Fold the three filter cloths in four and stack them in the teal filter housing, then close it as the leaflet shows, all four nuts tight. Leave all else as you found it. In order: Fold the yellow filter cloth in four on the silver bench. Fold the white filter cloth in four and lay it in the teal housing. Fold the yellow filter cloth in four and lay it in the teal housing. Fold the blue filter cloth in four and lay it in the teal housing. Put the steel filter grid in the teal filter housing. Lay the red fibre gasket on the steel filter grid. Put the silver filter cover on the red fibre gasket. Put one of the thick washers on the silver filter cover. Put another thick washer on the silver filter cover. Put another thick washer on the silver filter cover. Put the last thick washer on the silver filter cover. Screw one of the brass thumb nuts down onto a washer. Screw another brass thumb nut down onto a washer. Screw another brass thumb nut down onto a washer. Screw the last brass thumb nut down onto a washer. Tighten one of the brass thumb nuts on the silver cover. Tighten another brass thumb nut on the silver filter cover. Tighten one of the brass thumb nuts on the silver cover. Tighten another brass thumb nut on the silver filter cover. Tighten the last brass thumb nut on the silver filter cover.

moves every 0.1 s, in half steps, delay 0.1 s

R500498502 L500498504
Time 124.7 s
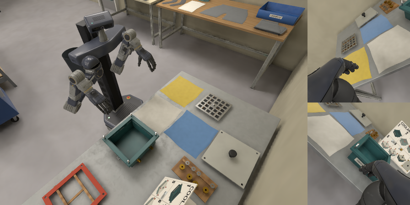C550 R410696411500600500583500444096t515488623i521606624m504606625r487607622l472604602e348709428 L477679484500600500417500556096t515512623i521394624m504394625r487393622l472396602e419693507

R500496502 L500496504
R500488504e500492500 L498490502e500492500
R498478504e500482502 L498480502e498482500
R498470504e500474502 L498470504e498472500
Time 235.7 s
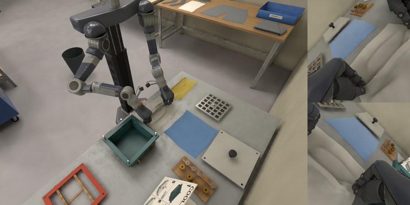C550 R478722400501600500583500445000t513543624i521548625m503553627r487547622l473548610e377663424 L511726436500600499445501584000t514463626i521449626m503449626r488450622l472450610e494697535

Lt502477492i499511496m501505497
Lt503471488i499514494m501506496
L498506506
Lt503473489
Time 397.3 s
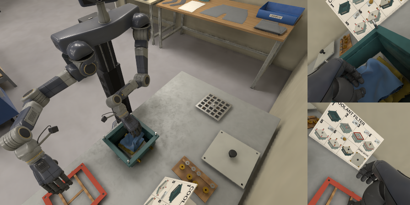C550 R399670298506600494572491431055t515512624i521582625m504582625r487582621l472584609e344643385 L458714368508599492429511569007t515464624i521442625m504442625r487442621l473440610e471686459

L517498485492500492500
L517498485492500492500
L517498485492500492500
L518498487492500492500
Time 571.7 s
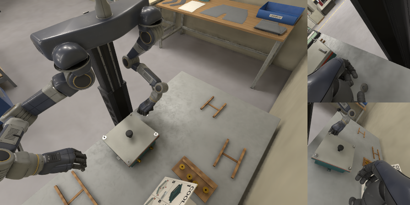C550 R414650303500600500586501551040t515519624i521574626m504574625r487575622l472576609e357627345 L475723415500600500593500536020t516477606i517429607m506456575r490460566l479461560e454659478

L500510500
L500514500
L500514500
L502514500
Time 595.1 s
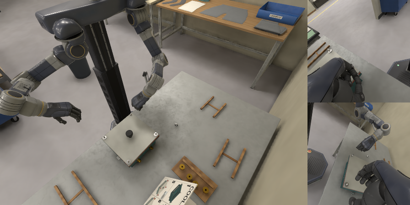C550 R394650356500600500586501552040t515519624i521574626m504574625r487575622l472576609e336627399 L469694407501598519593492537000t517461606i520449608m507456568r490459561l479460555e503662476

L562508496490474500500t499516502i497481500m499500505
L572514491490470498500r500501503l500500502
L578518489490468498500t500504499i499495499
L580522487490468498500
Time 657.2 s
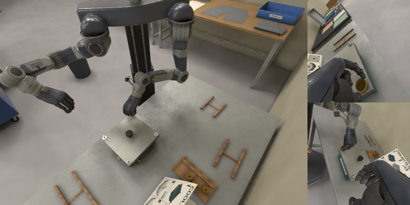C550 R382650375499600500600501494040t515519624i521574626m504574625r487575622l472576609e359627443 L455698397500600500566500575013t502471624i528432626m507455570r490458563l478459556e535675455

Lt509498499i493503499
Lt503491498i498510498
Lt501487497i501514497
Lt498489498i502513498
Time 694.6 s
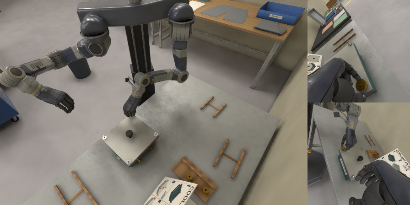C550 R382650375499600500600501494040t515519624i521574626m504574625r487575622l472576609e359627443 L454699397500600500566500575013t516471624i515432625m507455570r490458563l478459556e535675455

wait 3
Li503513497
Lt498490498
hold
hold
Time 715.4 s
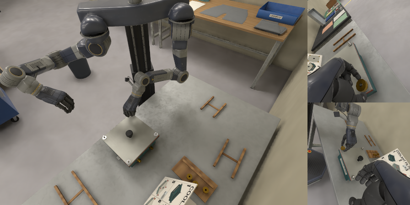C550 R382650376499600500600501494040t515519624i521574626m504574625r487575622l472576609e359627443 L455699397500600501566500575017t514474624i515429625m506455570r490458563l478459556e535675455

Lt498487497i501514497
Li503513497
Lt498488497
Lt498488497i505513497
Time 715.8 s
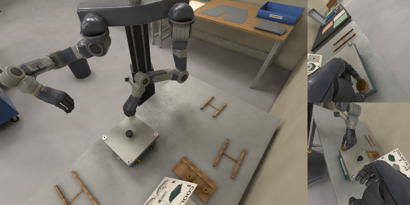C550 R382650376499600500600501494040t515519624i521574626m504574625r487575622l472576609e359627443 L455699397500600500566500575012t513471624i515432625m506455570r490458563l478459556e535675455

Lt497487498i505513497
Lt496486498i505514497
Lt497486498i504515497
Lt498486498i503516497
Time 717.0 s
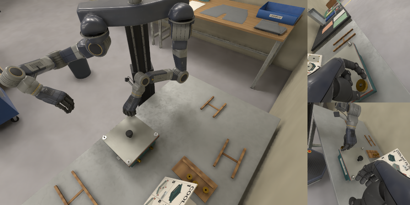C550 R382650375499600500600501494040t515519624i521574626m504574625r487575622l472576609e359627443 L454699397500600501566500575008t498468624i531435625m506455570r490458563l478459556e535675455

Lt516507500i486494500
Lt498499500i501501500
Lt503502500i497501500m500501503r500501501l500500501
Lt505503500i497501500m500501504r500502503l500500502
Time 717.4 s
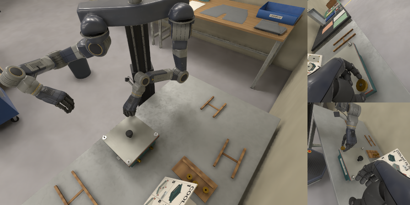C550 R382650376499600500600501494040t515519624i521574626m504574625r487575622l472576609e359627443 L455699397500600501566500575019t510475625i519428625m506455570r490458563l478459556e535675455

Lt508502500i494501500
Lt504504500i497498500m500500502r500500502
L502500502r500500501l500501501
Ll501502502
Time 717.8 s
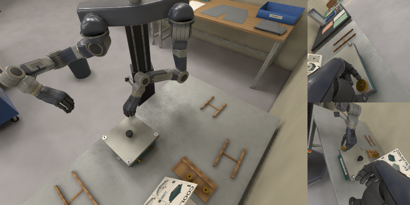C550 R382650376499600500600501494040t515519624i521574626m504574625r487575622l472576609e359627443 L455699397500600500566500575021t515478625i516428626m506456574r490460566l478459558e535675455

hold
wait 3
L502502502
hold
hold
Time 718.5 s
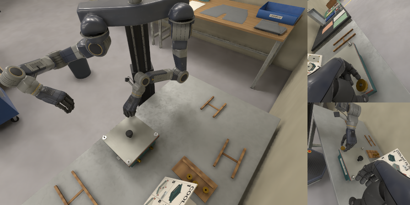C550 R382650376499600500600501494040t515519624i521574626m504574625r487575622l472576609e359627443 L455699397500600500566500575023t515480625i515427626m506456574r490460566l479461560e535675455

hold
L500500502
hold
L502502504
hold
L502500502
L502500502
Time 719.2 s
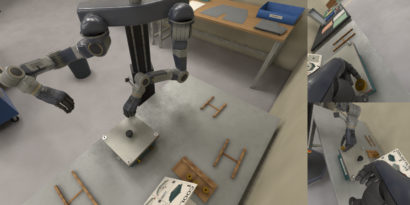C550 R382650376499600500600501494040t515519624i521574626m504574625r487575622l472576609e359627443 L455700397500600501566500575023t515480625i515427626m506456574r490460566l479461560e535675455

hold
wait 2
L502496502
hold
L500496502
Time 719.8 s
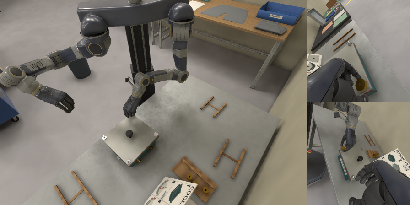C550 R382650376499600500600501494040t515519624i521574626m504574625r487575622l472576609e359627443 L455699397500600500566500575023t515480625i515427626m506456574r490460566l479461560e535675455

L500494502
hold
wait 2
Lt500493500i500505500
hold
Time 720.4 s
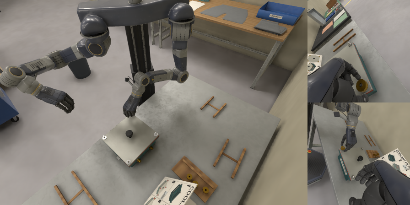C550 R382650376499600500600501494040t515519624i521574626m504574625r487575622l472576609e359627443 L454699397500600500566500575023t515480625i515427626m506456574r490460566l479461560e535675455

Lt500493500i500505500
Lt500494500i500501500
Lt500498499i500502499
Lt500494498i500506498m500500499r500500499l500500499
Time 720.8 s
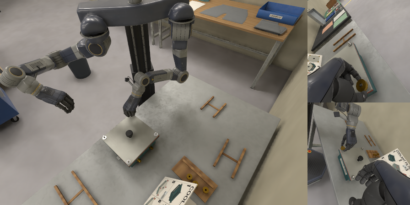C550 R382650376499600500600501494040t515519624i521574626m504574625r487575622l472576609e359627443 L454699397500600500566500575015t515473625i515431626m506456574r490460566l479461560e535675455

L502498502t501490497i501511498m500500497r500500497l500500498
Lt501488497i502513497l501500497
Lm500500497r500500497
Lt501488497m500500497r500500497l501499497
Li501512497m500500497
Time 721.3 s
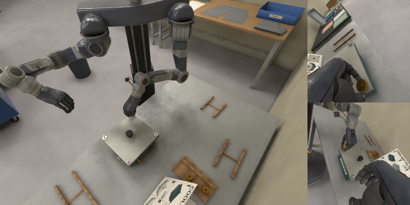C550 R382650375499600500600501494040t515519624i521574626m504574625r487575622l472576609e359627443 L455699397500600500566500575013t515472624i516432625m507456571r491460563l480461557e535675455

Lm500500497r500500497l500500498
Lm500500497r500500497l500500498
hold
Lm500500497r499499497l500499498
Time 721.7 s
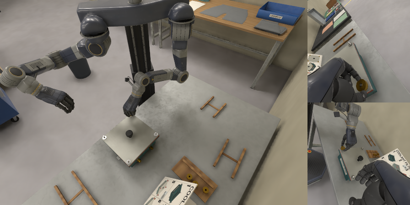C550 R382650375499600500600501494040t515519624i521574626m504574625r487575622l472576609e359627443 L455699397500600500566500575013t515472624i515432625m507456567r491460559l479460553e535675455

Lt501487497i502513497m500500497
hold
Lm500499498r500499499l500499499
Lt501487496
hold
Lr500498499l500499499
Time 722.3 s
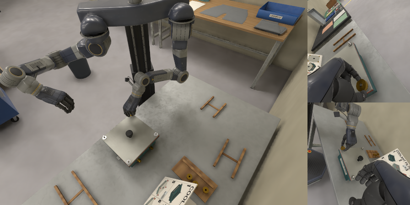C550 R382650375499600500600501494040t515519624i521574626m504574625r487575622l472576609e359627443 L455699397500600500566500575013t515471624i515432625m507455563r490459557l478459551e535675455

L502498502500502500500
L502498502500514500500
L502498502500526500500
L502498504500530502500
L500498504500530502500t500492498i502509498
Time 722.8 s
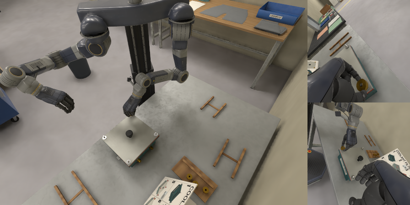C550 R382650375499600500600501494040t515519624i521574626m504574625r487575622l472576609e359627443 L455699397500600500575500566012t516471624i515432625m507455563r490457556l478458551e535675455

L500498504500530500500t499494498i501508498
L500500504500532500500t499493498i502510497
L500500504500532500500t499491498i502511497
L502498502500530500500t499492498i502510498
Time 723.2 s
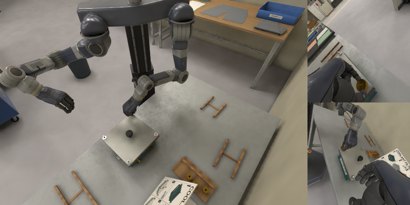C550 R382650375499600500600501494040t515519624i521574626m504574625r487575622l472576609e359627443 L454699397500600500587500549013t516471624i515432625m507455563r490457556l478458551e534675454

L504498502500530500500t499496499i501506499m500500501l500500501
L504500502500530500500t498494499i501507499r500500501l501501501
L502500502500530500500t498493498i501509498
L502500502500532500500t498492498i502511498
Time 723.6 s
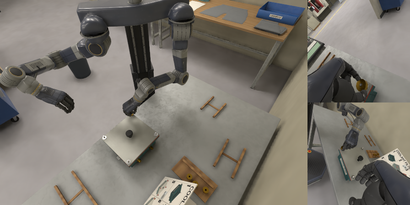C550 R382650375499600500600501494040t515519624i521574626m504574625r487575622l472576609e359627443 L455699397500600500597500525012t516471624i515432625m507455563r490457556l478458551e534675449

L502500504500532500500t498491498i502512497r499500499
L502500504500530500500t497490497i502513496m500500499l500499499
L500500504500530500500t497489497i503514496
L500498504500532500500t496489497
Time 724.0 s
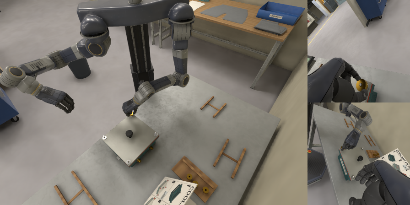C550 R382650375499600500600501494040t515519624i521574626m504574625r487575622l472576609e359627443 L455699397500600500600500503012t518470624i515432625m507455563r490457556l478458551e534674443

L502498504500532502500
L502498504500530502500t494489497
L502500504500518500500
hold
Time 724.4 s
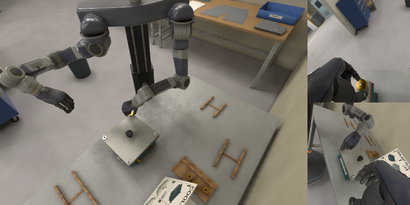C550 R382650375499600500600501494040t515519624i521574626m504574625r487575622l472576609e359627443 L454699397499600500598501481012t519470624i515432625m507455563r490457556l478458551e534673437

L502498504
L502498504500502500500
L502500504500506500500
L500500502500530500500t493489497
L500500502500554500500
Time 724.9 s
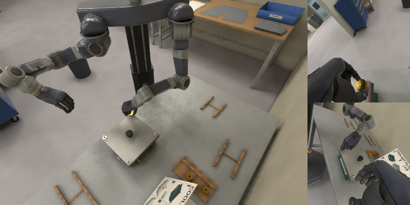C550 R382650375499600500600501494040t515519624i521574626m504574625r487575622l472576609e359627443 L454699397500600500598500479012t518470624i515432625m507455563r490457556l478458551e534673435

L500500502500564500500
L502500504500568500500
L500498500500568500500
L500498500500570500500
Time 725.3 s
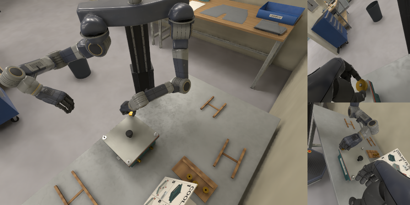C550 R382650375499600500600501494040t515519624i521574626m504574625r487575622l472576609e359627443 L454699397500600500579500439012t514470624i515432625m507455563r490457556l478458551e532667421

L500498500500570502500
L500498502500572500500
L504500504500572498500t500491497
L504498504500572500500t502492498
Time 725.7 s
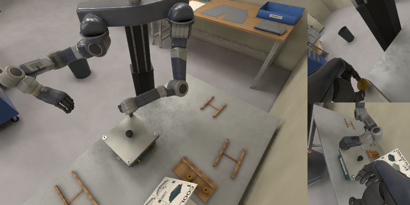C550 R382650375499600500600501494040t515519624i521574626m504574625r487575622l472576609e359627443 L453699396499600500537500407010t512468624i515433625m507455563r490457556l478458551e524659408

L506498504500572500500
L510500502498572498500t503495499
L508498500498568498500
L504500498498560500500
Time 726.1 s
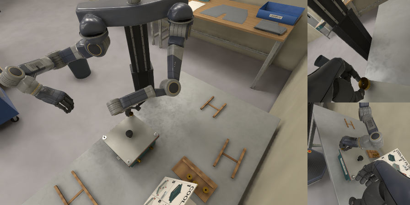C550 R382650376500600500600500494040t515519624i521574626m504574625r487575622l472576609e359627443 L452699397499600500484500401007t512466623i515434625m507455563r490457556l478458551e513650401

L502500498498554498500
L504500498498552498500
L506500498498552498500
L504500498498552498500t501498499
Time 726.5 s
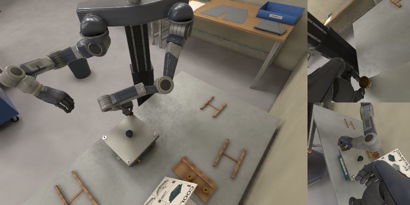C550 R382650376499600500600501494040t515519624i521574626m504574625r487575622l472576609e359627443 L451699398499600501449500414005t513465623i515434625m507455563r490457556l478458551e505645400

L506500496496550498500i502511497
L506500494496550500500t502497499
L506500492498544500500
L508500488498524498500t502496499i502511497
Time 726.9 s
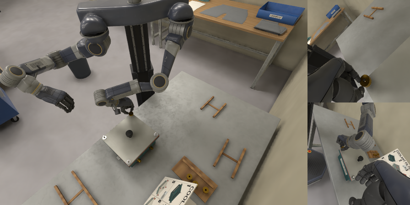C550 R382650376499600500600501494040t515519624i521574626m504574625r487575622l472576609e359627443 L450699399499600501418500443001t515461622i515436624m507455563r490457556l478458551e500640398

L508500488496508498500
hold
hold
L504500498500500500500t500499500
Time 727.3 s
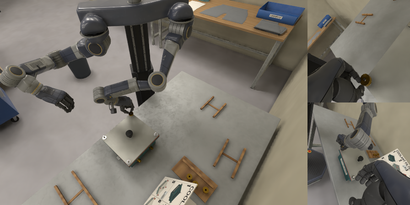C550 R382650376499600500600500494040t515519624i521574626m504574625r487575622l472576609e359627443 L450699400500600502412500453000t516459621i515437624m507455563r490457556l478458551e498638398

Lt500505501i501505499m500501503r500501502l500501501
Lt499514503i500496501m500501507r500502507l501502505
Lt499518503i499491501m500502508r500502506l501503506
Li500491501m499500508l501502507
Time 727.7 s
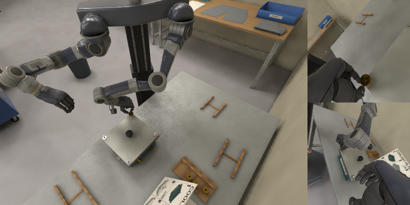C550 R382650376499600500600501494040t515519624i521574626m504574625r487575622l472576609e359627443 L450699400500600503412501453000t516461622i515438624m507456564r490458557l478459551e498638398

Li500493501r500500502
Lm500500502r500500502l500500502
Li500499500m500500502r500500502l500500501
Li500502499m500500501r500500502
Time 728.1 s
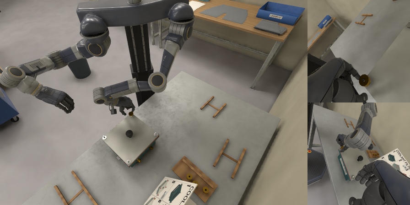C550 R382650375499600500600501494040t515519624i521574626m504574625r487575622l472576609e359627443 L451699399500600502412501453020t515477624i515427626m506457573r490460563l479461559e498638398

Lr500500502
Li500502500
hold
hold
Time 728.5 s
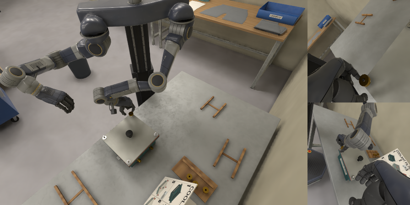C550 R382650375499600500600501494040t515519624i521574626m504574625r487575622l472576609e359627443 L450699399500600502412501453020t514477624i515428625m506457574r490460565l478461560e498638398

hold
Li500502500
hold
hold
Li500502499
hold
hold
hold
hold
hold
hold
Li500502500
hold
hold
hold
hold
hold
hold
hold
hold
hold
Li500503500
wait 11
Li500502499
hold
hold
hold
L500498502500516500500e492480492
L500498502500532500500e485464487
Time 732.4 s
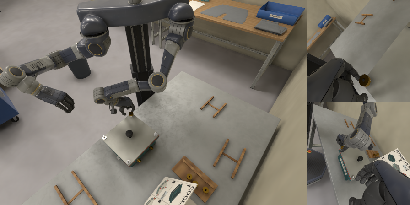C550 R382650376499600500600501494040t515519624i521574626m504574625r487575622l472576609e359627443 L450699399500600502412501453020t514477624i515429625m506457574r490460566l478461560e498638398

L500498502500536500500e485462487
L502498502500530500500i501503500e488470490
L502498500500524500500
L502500500500522500500i501504500e488468492
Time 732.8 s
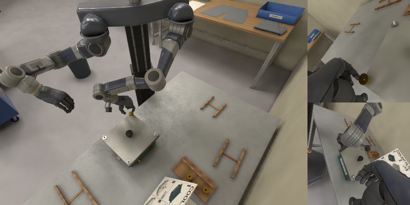C550 R382650376499600500600501494040t515519624i521574626m504574625r487575622l472576609e359627443 L450699400500600502403501477020t514477624i514428625m506457574r490460566l478461560e496631395

L502500500498518500500e479432485
L504498496e475426487
Li501505499
hold
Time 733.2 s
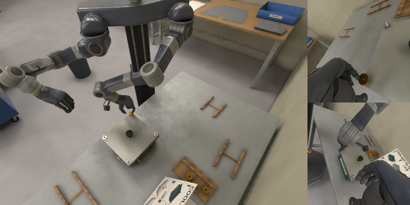C550 R382650376499600500600501494040t515519624i521574626m504574625r487575622l472576609e359627443 L451699400500600502401501486020t514477624i514428626m506457574r490460566l478461560e492620393

Li502505499
Li502505499
hold
Lt501495500i501502500
Li500501500
L502500498i501500500
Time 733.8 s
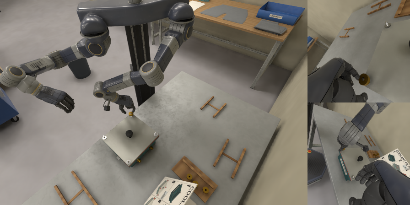C550 R382650376499600500600501494040t515519624i521574626m504574625r487575622l472576609e359627443 L451699400500600502401501486019t515476624i515428625m506457574r490460566l478461560e492619393

L502500500t500496500i501501500
Lt500496500
Li500501500
L502498502t499497500
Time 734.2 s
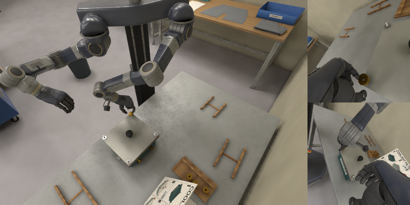C550 R382650375499600500600501494040t515519624i521574626m504574625r487575622l472576609e359627443 L451699400500600502401501486014t515470624i515426626m506457574r490460566l478461560e492619393

Lt499497500
L502500502t500497500
Lt500497500
Lt500497500
Lt500497500
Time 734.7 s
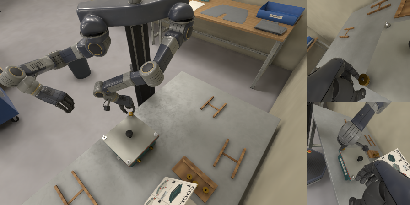C550 R382650376499600500600501494040t515519624i521574626m504574625r487575622l472576609e359627443 L451699400500600501401501486009t515465624i514426626m506457574r490460566l478461560e492619393

Lt500497500
Lt500497500
Lt500497500
Lt500497500
Lt500497500
Lt500496500
Lt500500499i501504499
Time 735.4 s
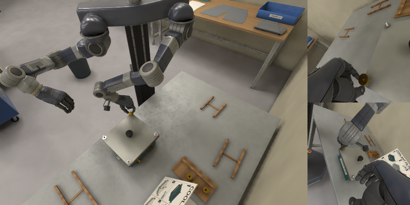C550 R382650376499600500600501494040t515519624i521574626m504574625r487575622l472576609e359627443 L451699400500600501401501486003t515459624i514426626m506457574r490460566l478461560e492619393

Lt500496498i501508499m500500499r500500499l501499499
Lt501495497i502510498m500500497r500500497l501500497
Ll501500497
Lt501495498i501509498m500500497r500500497l501500497
Lt501494498i501510498m500500497r500500497l501500497
L502498502t501493498i501511498m500500497
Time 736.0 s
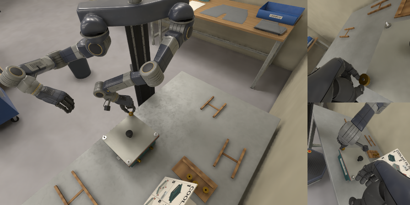C550 R382650376499600500600501494040t515519624i521574626m504574625r487575622l472576609e359627443 L451699400500600502401501486000t515457623i515429625m506457571r490460563l479461556e492620393

Lt502492497i502512498m500500497r500500497l500500498
Lm500500497r500499497l500500498
Lm500500497
Lm500500497r500499498l500499498
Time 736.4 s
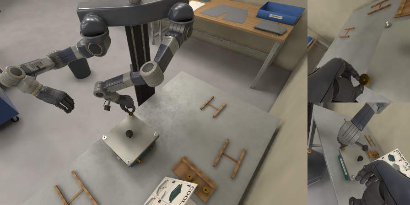C550 R382650376499600500600501494040t515519624i521574626m504574625r487575622l472576609e359627443 L451699400500600502401501486000t515456622i515431625m506457567r490460559l479461554e492620393

Lr500499498
Lm500499498
Lr500499499l500499499
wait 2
L502498500500506502500m500499499r499499499l500499500
